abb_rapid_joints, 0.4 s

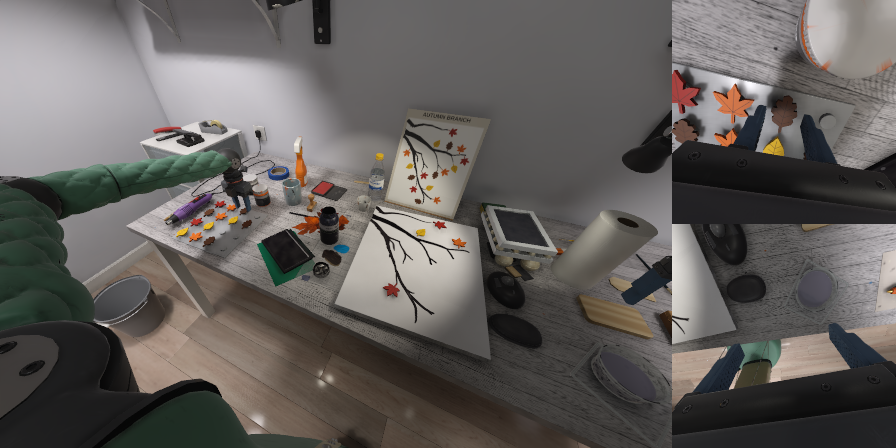R joints 125 83 -117 133 98 -93 49, 523 -422 1041, 0 0 -100, 0 -100 0, 110. L joints 72 73 -85 85 86 -77 11, 744 682 801, 0 0 -100, -3 -100 0, 46. Torso joints 629. Base. Head 21 41. Camera 138 31 1397, 70 27 -66, 35 -93 0
T_ROB_R: MoveAbsJ [125.3,82.9,-117.4,132.8,97.9,-92.7,49.3], vmax, fine, tool0;
T_ROB_R: g_MoveTo 110.0;
T_ROB_L: MoveAbsJ [72.2,73.2,-84.9,85.4,85.7,-77.4,10.8], vmax, fine, tool0;
T_ROB_L: g_MoveTo 45.7;
Set_torso [629.1];
Set_base [0.0,0.0,0.0];
Set_head [20.8,40.7];

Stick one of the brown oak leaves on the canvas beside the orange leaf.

T_ROB_L: MoveAbsJ [71.3,72.9,-85.0,84.9,85.5,-76.4,10.7], vmax, fine, tool0;
